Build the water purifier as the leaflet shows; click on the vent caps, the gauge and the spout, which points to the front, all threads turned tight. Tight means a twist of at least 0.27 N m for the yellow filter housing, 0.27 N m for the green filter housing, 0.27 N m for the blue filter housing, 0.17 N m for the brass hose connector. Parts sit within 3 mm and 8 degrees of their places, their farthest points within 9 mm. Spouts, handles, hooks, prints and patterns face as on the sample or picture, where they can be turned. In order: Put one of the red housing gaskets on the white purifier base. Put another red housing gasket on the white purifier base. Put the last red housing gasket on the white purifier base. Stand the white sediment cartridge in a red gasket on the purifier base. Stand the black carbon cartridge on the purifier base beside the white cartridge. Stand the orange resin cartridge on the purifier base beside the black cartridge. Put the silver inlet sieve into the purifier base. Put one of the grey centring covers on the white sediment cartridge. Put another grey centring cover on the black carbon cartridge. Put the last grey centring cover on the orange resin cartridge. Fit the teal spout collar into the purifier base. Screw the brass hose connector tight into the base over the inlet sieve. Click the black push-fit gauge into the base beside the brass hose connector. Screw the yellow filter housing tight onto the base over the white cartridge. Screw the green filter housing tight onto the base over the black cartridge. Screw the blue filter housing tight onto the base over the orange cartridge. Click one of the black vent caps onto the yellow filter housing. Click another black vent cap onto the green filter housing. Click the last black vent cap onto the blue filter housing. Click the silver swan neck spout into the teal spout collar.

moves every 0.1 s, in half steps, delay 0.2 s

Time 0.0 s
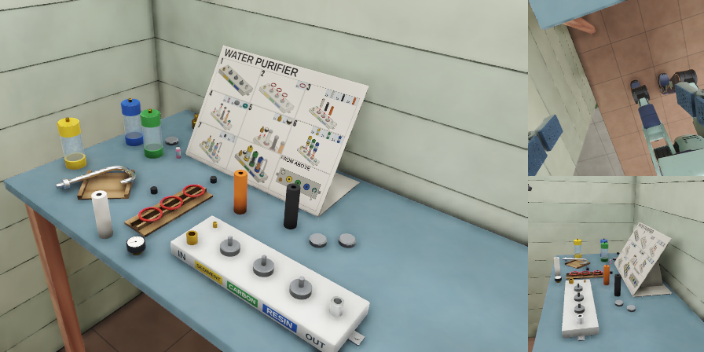C531 R351583435500600501576500435138e343491350

hold
B503499500
B509496500
B518493500
B527490500
B536486500
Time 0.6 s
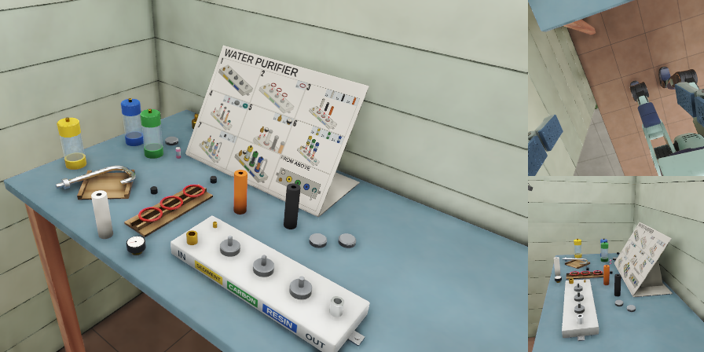C531 R354583437501600501576500435138e347491352

B544483500
B550481500
B554479500
B558477500
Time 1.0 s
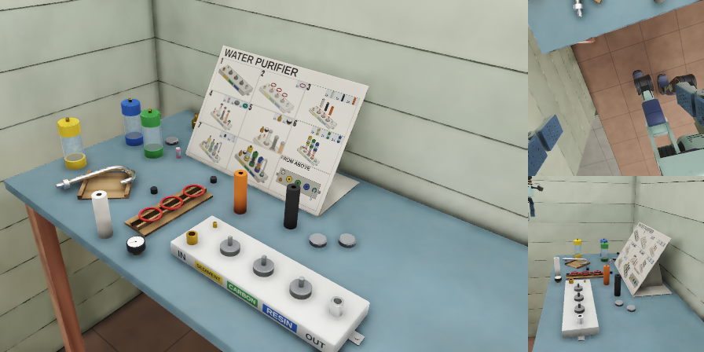C531 R372583446500600501576500435138e364491361

B561476500
B564475500
B563476500
B562476500
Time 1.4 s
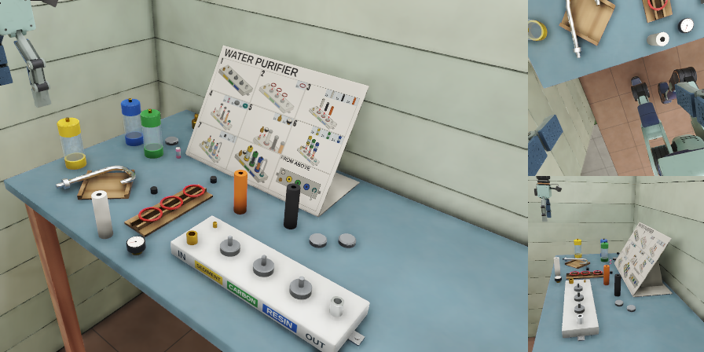C531 R394583458500600501576500435138e383491371

B559477500
B554479500
B550481500
B544484500
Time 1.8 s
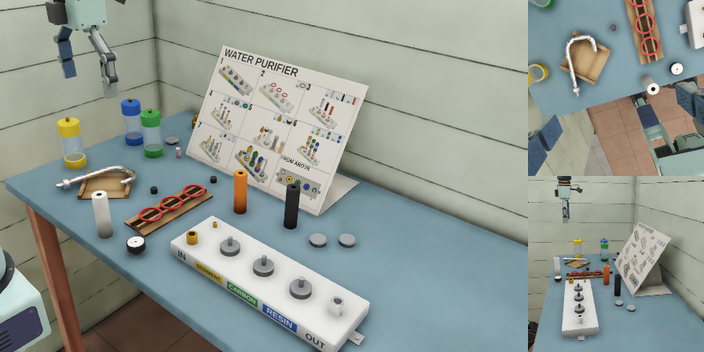C531 R422583473500600501576500435138e414491388

B536486500
B528489500
B520492500
B511496500
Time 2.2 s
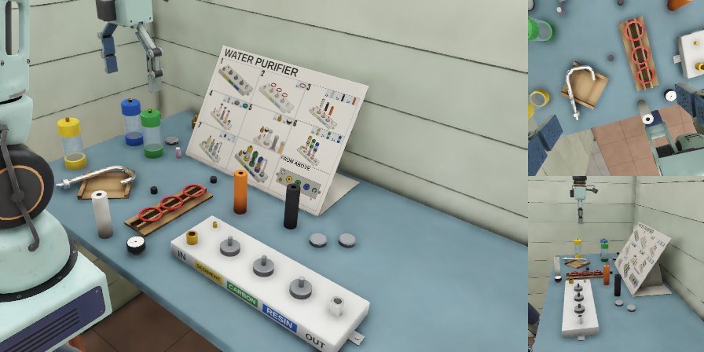C531 R436583481500600501576500435138e427491395

hold
hold
R502512484 B500500500
R505528470
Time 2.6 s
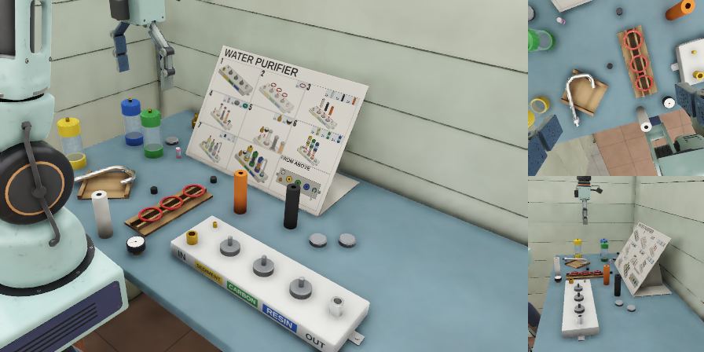C531 R440583483500600501576500435138e433491398

R508550459
R507570452500498500460
R507586452500498500460
R509594455500498500460
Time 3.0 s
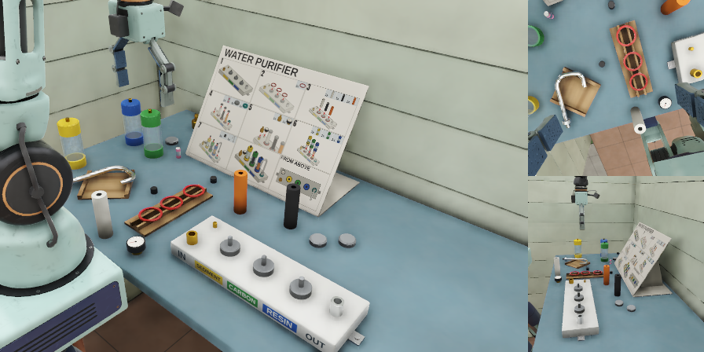C531 R441594475500600501576500435136e430490394

R507598456500498500460
R506598460500498500460
R506598464500498500472
R505600468
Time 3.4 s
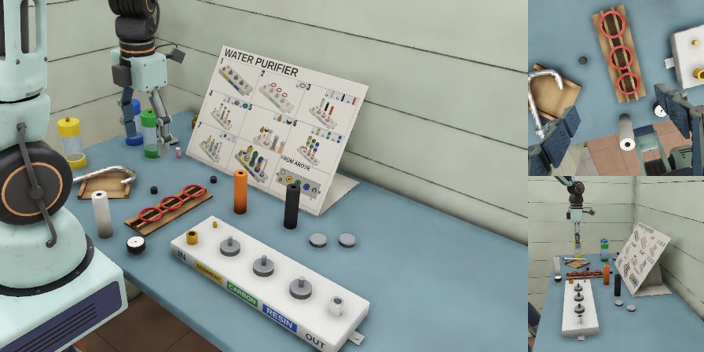C531 R443615466500600501577500436085e433491397

R503592474
R500582482
R501564490
R500542496
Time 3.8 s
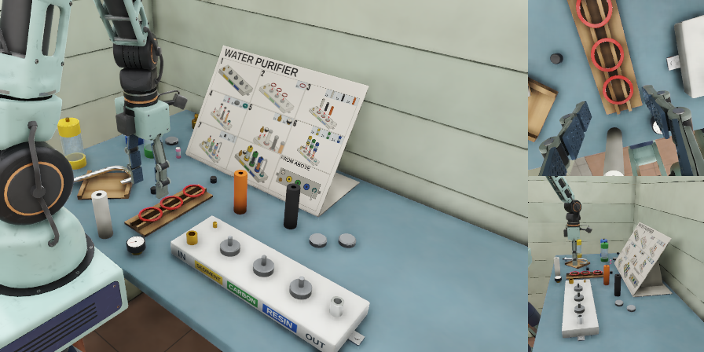C531 R444634460500600500577500437071e440494405

R500518498
R500504500
hold
hold
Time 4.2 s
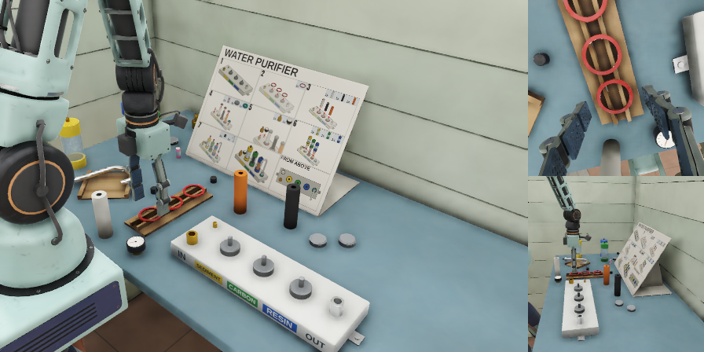C531 R444642459500600501577500437071e444497412

hold
R498506500500498498500
R498516502
R498526502
R500530500
R500524498
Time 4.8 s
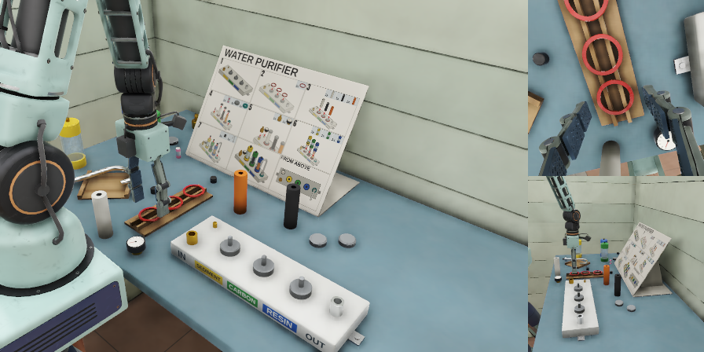C531 R443644460501600501578500437071e444499415

R500514500
R498506500
hold
R500500500
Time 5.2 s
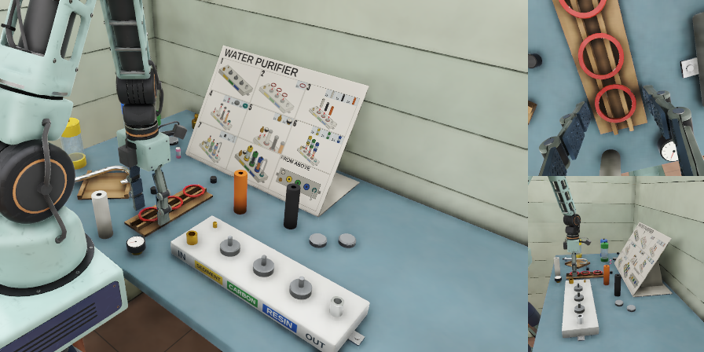C531 R443648460501600501578500437071e445501418

R502500500500500500479
hold
R500500500
hold
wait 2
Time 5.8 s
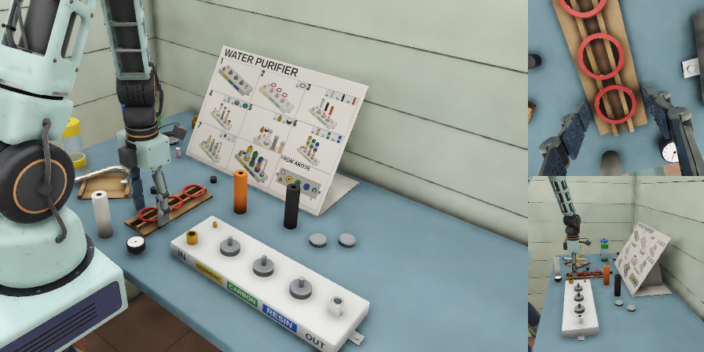C531 R443649460501600501578500437071e445501419

hold
hold
hold
hold
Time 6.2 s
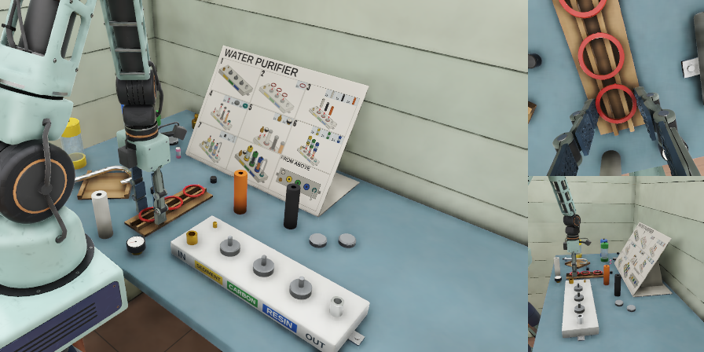C531 R443648460501600501578500437050e445501419

R500482500
R502462498500502500500
R520446486500506500500
R537436476500512500500
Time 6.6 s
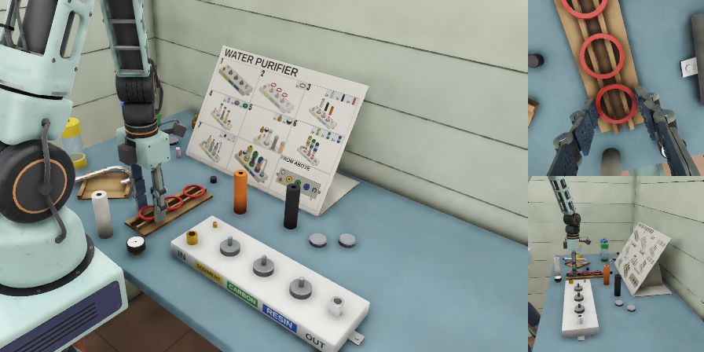C531 R444644459501600501578500437050e444499415

R556440462500518500500
R569452453500522500500
R582464448498526500500
R582476446498528500500
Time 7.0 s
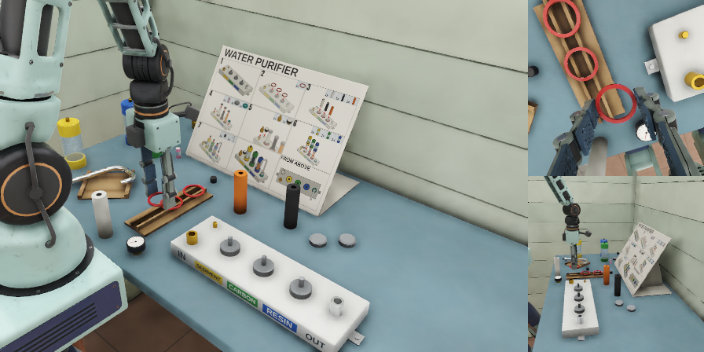C531 R453633453501600501571500429050e441494403

R584484444498530500500
R586490443500530500500
R586502443500528498500
R582514446498524498500
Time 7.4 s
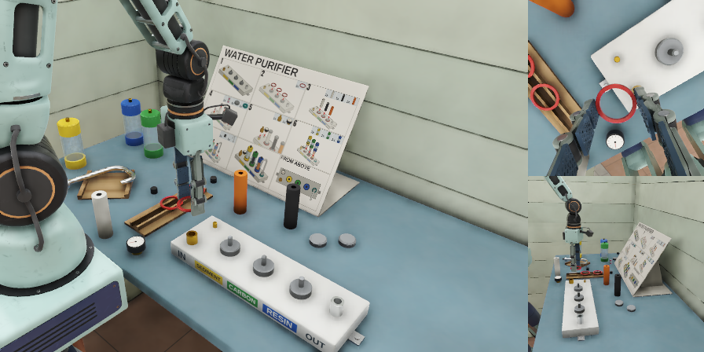C531 R474628439500600501551501414050e439491393

R565530456498520498500
R548544467498514498500e557516508
R528546481498508498500e551516511
R511536493
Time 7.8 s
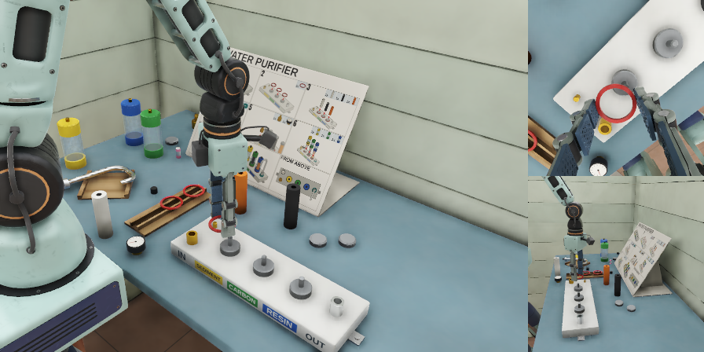C531 R487632430501600501538500408050e445493393

R500518500
hold
R500500500
hold
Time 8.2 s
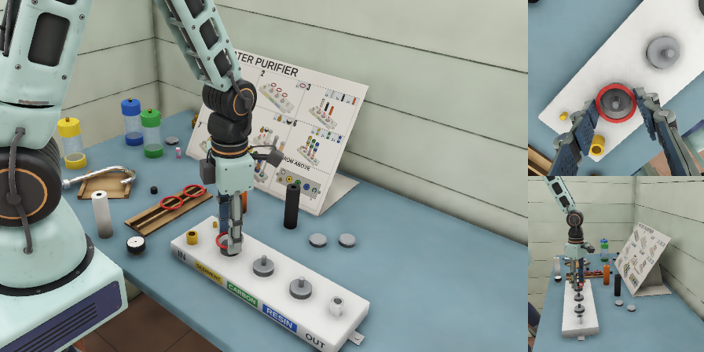C531 R489639428501600500536499407050e453495395

R500502502
R502504500502500500500
R504506500
R502508500
R500508500
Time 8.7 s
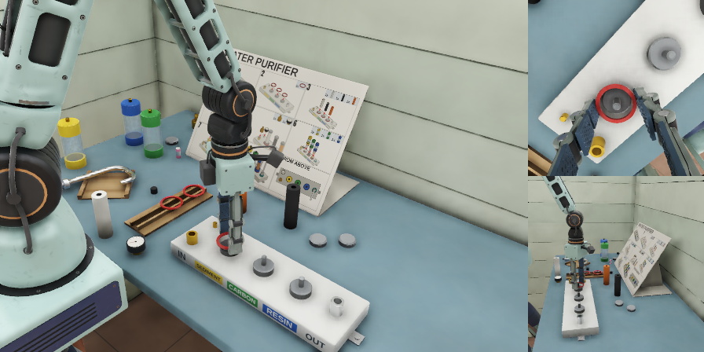C531 R490639428502600501536500407050e454496395

R500508500
R500510500
R500514500
R500514500
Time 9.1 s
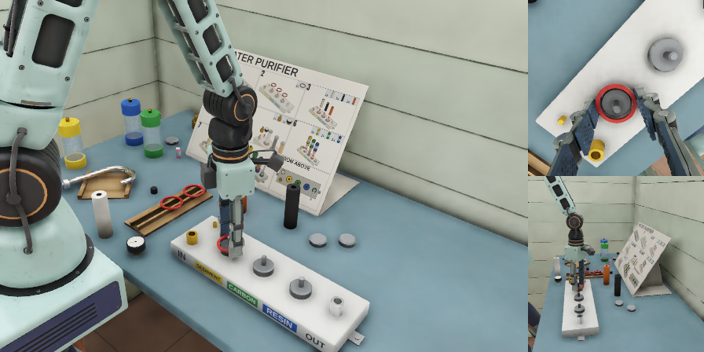C531 R490641428502600501537500407050e456497396

hold
R500502500
hold
hold
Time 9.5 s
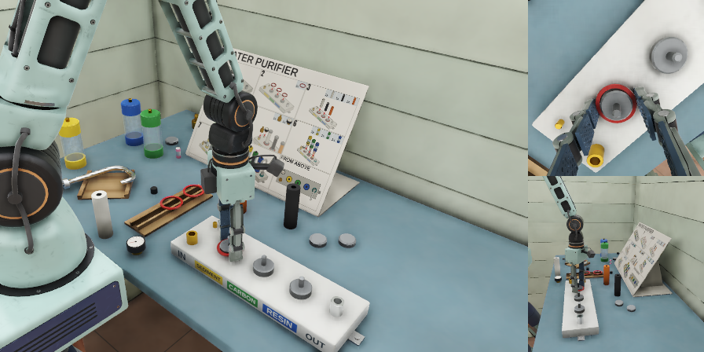C531 R490643428502600501536500407050e457497397

hold
R500500500500500500514
hold
hold
hold
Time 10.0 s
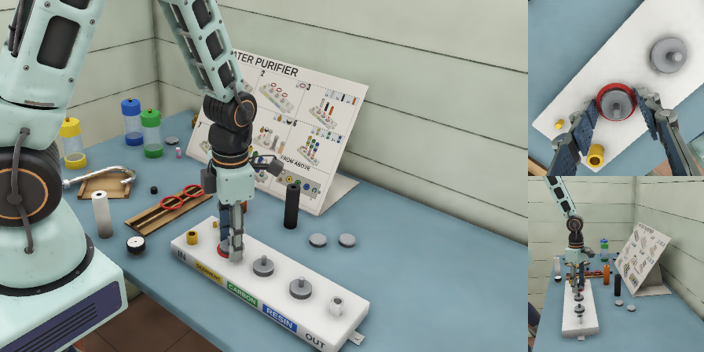C531 R490643428502600501536500407063e457497397

R500492500
R500476500
R493458505500496500500
R480440518500492500500
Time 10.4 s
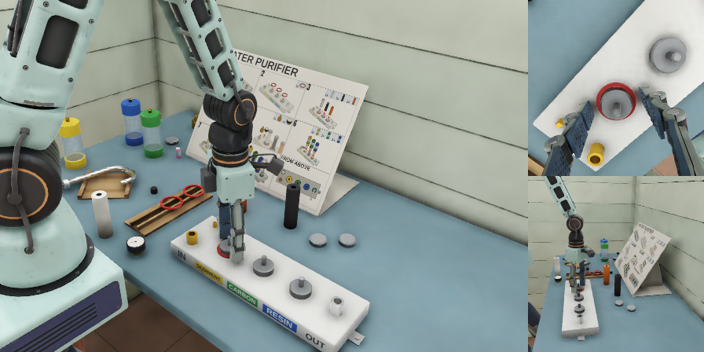C531 R490641428502600501537500407064e455496396

R466438537500486500506
R450450557498480500500
R438466572498476502500
R431484579500474502500
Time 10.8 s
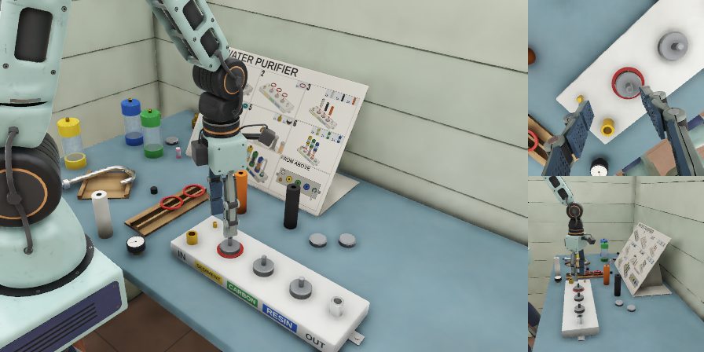C531 R483629436502600501546500411070e444492393

R429498581500472502500
R431508581500470500500
R433518582502470500500
R436530578502474502500
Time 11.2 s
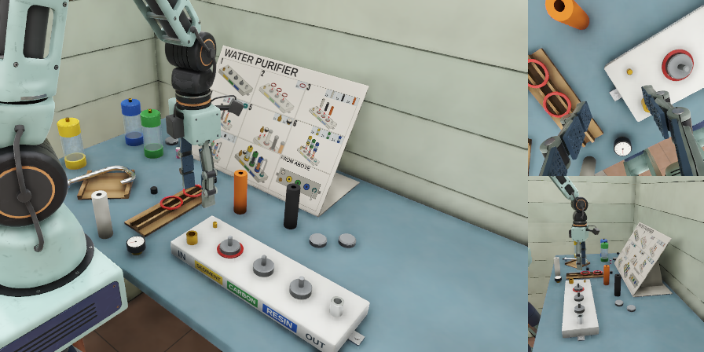C531 R470627451502600500561499421070e442492396

R442540570502478502500
R452552559502482502500
R466556541502488502500
R484546520502494500500
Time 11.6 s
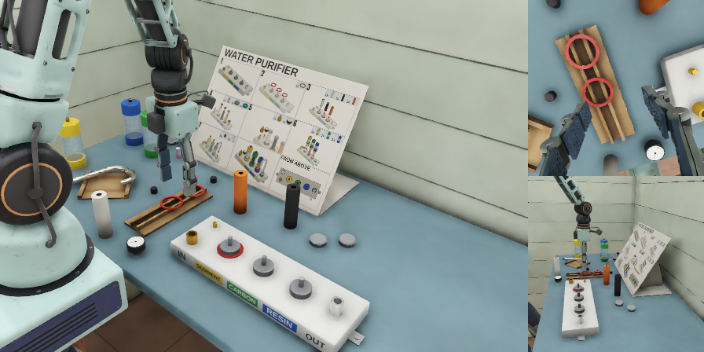C531 R455636469501600500576499435070e448499413

R495532506
R500514500
hold
hold
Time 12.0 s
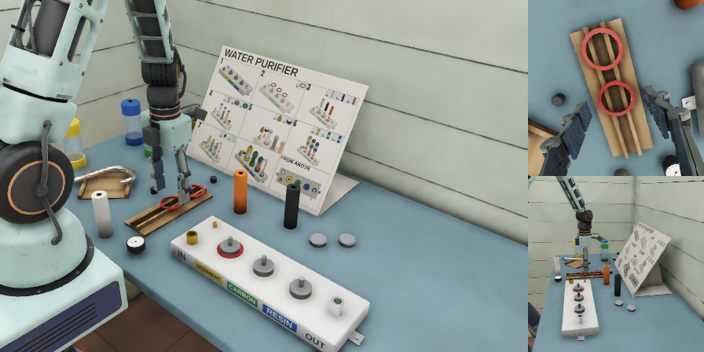C531 R453643472501600501578500437070e450503419

hold
R498506498
R498512498
R498518498
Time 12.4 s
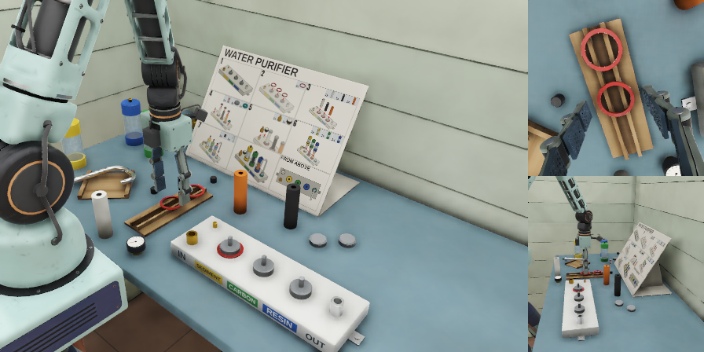C531 R453643472501600501578500437070e450502419

R498522500
R498520500
R500512500
hold
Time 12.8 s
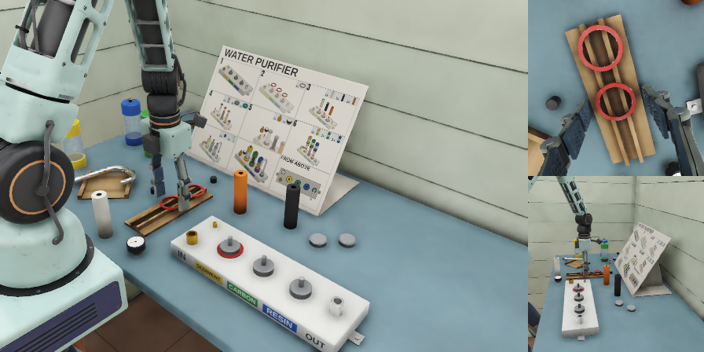C531 R453648471501600501578500437070e451505423

hold
R500500500502500500480
hold
hold
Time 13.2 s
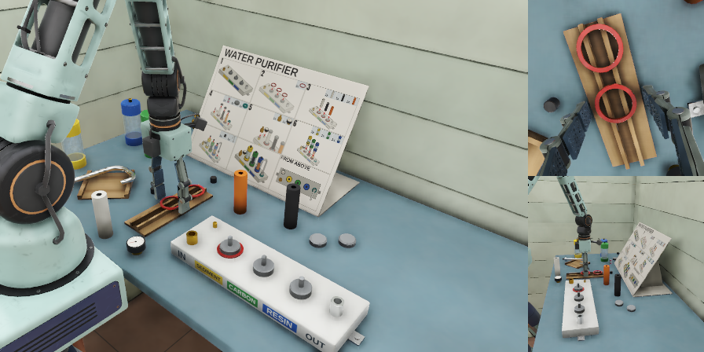C531 R453648471501600502578500437070e451505423

hold
hold
hold
hold
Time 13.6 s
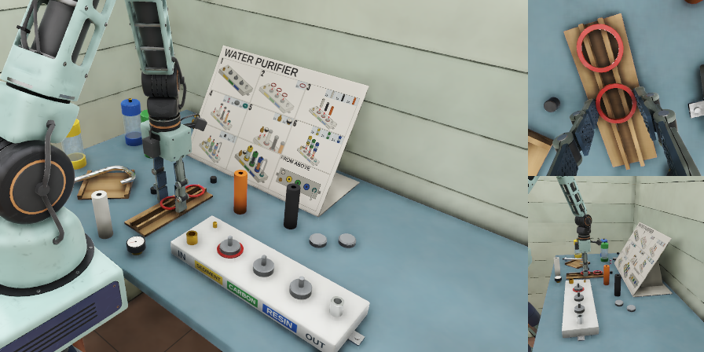C531 R453648471501600502578500437050e451505423

hold
R500482500
R502462498
R516446484500506500500e499474450
R532440467498510502500e495468435
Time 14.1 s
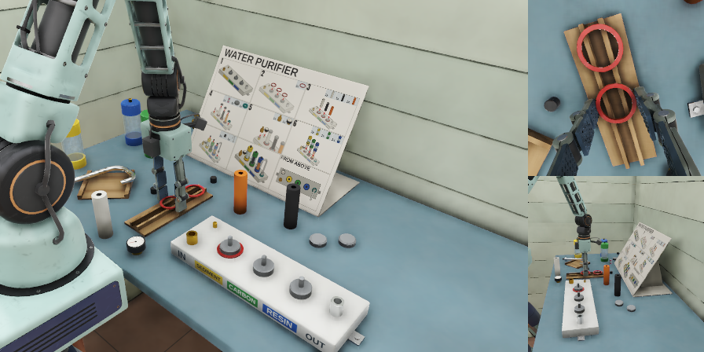C531 R453646471501600502578500437050e450503420

R549442451500516500500e487468428
R557452439500520500500e483470430
R563462432498522500500
R570470429498526500500
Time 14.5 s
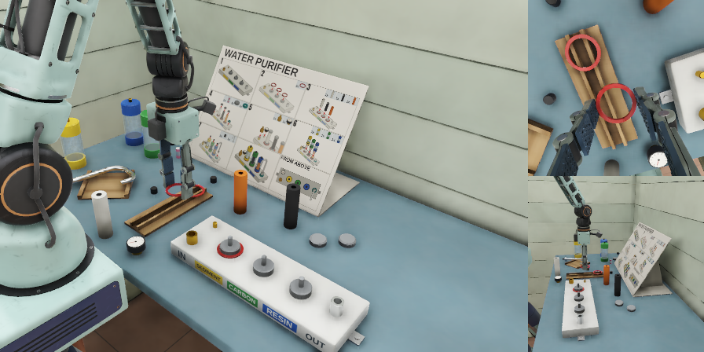C531 R459635465501600502573500431050e448497408

R572476429500530500500
R568484427500530500500
R570488427498530500500
R572492425498530500500
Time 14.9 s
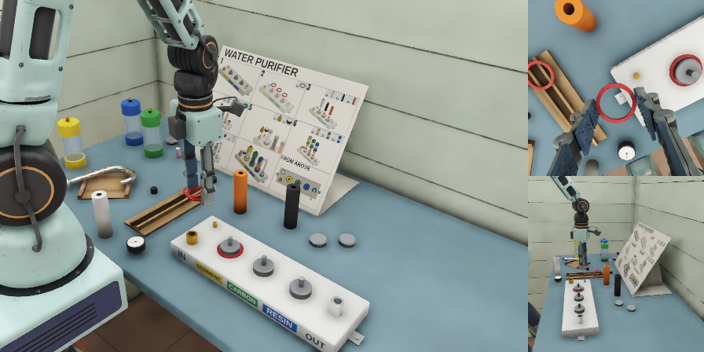C531 R476627447501600502556501417050e443492394

R572498427498528498500
R572504427498528498500
R570514427498526498500
R568524431500522498500
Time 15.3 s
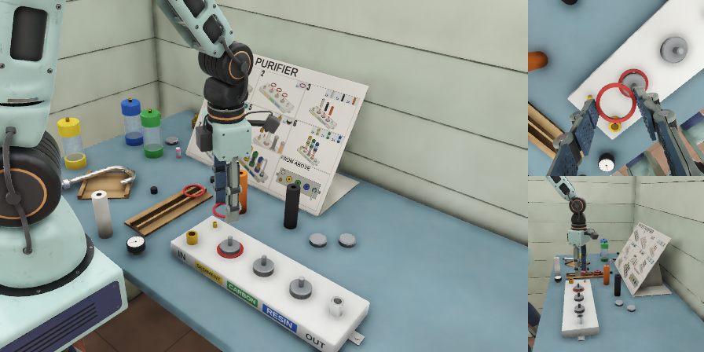C531 R491626431501600501536501407050e445492390

R556538441500516500500
R543550456498512500500
R525546476498506498500
R509534493
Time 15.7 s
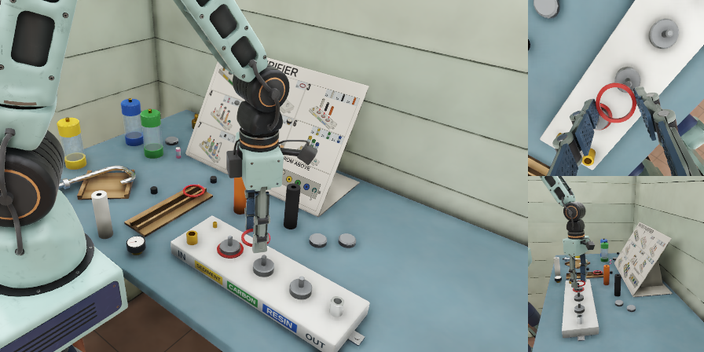C531 R504632416501600501521501402050e456496389

R500518500
hold
R500500500500502500500
hold
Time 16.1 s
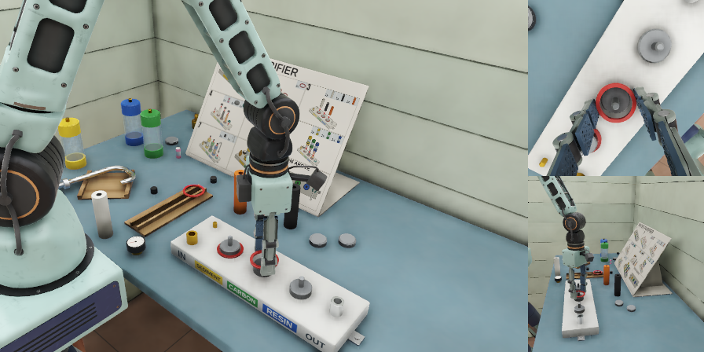C531 R507639415502600501520500402050e460497390

R500500500
R498502502
R498506502
R498510500
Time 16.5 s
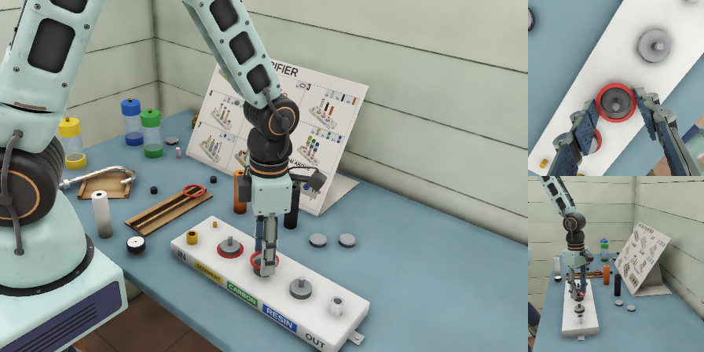C531 R506639414502600501519501402050e460497390

R498514498
R500514500
R500514500
R500510500
